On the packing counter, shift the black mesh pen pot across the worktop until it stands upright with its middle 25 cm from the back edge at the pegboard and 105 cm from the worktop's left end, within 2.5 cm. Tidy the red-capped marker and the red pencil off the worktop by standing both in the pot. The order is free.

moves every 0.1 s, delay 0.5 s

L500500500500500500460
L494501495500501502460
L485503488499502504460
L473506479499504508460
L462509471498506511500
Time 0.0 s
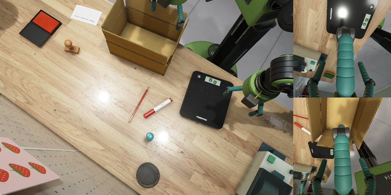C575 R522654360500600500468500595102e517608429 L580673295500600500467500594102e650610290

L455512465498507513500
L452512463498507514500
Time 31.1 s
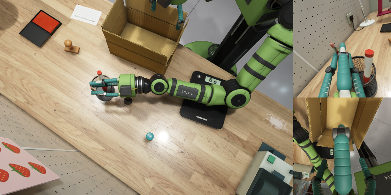C575 R522654360500600500468500595102e517608429 L457689309400502495495492600026e583693304

L542480493
L542477490
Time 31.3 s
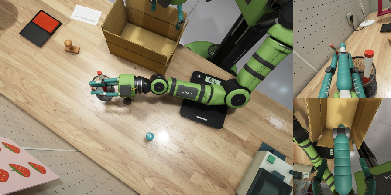C575 R522654360500600500468500595102e517608429 L456689309400502495495492600026e583693305

L536477488
L526481489
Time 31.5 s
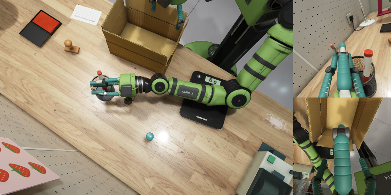C575 R522654360500600500468500595102e517608429 L458688309400502495495492600026e584693304

L518486492
L510493496
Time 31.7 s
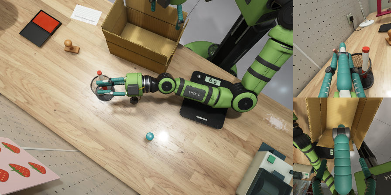C575 R522654360500600500468500595102e517608429 L465686308400502495495492600026e589693301

L504497498
hold
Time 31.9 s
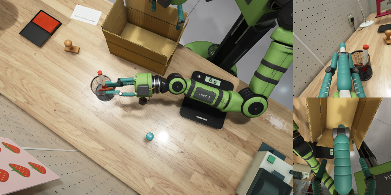C575 R522654360500600500468500595102e517608429 L473681306400502495495492600026e596691296

hold
hold
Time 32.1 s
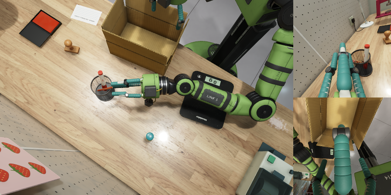C575 R522654360500600500468500595102e517608429 L478678304400502495495492600026e601689292

L504492498
L510483495
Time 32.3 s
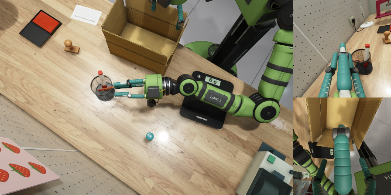C575 R522654360500600500468500595102e517608429 L479677304400502495495492600026e603687290

L515474491
L517471490e513475482
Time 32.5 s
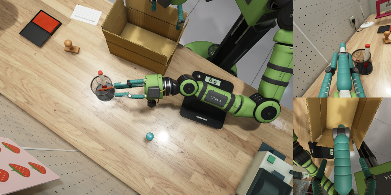C575 R522654360500600500468500595102e517608429 L479677304400502495495492600026e603687290

L514474491e511476484
L510481494
L505490496
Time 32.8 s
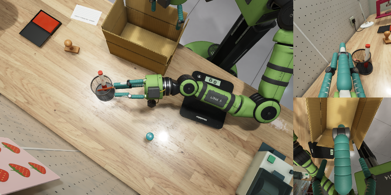C575 R522654360500600500468500595102e517608429 L480676303400502495495492600026e604687290

hold
hold
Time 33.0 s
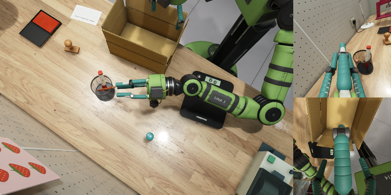C575 R522654360500600500468500595102e517608429 L482672302400502495495492600026e606683287

L500500500
hold
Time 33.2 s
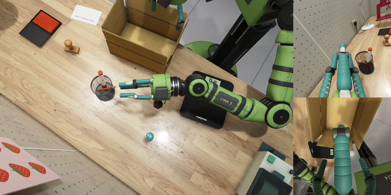C575 R522654360500600500468500595102e517608429 L485666300400502495495492600026e608679284

hold
hold
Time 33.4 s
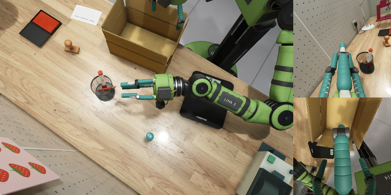C575 R522654360500600500468500595102e517608429 L487664299400502495495492600026e609676283

hold
hold
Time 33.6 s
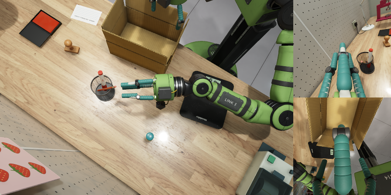C575 R522654360500600500468500595102e517608429 L487664299400502495495492600026e609676283

hold
hold
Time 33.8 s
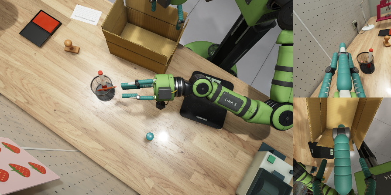C575 R522654360500600500468500595102e517608429 L487664299400502495495492600026e609676283

hold
hold
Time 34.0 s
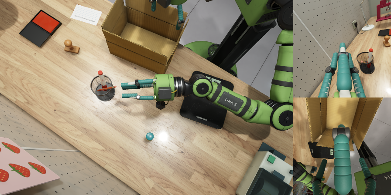C575 R522654360500600500468500595102e517608429 L487664299400502495495492600026e609676283

hold
hold
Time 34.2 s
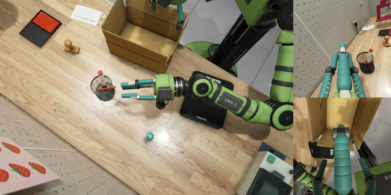C575 R522654360500600500468500595102e517608429 L487664299400502495495492600026e609676283

done
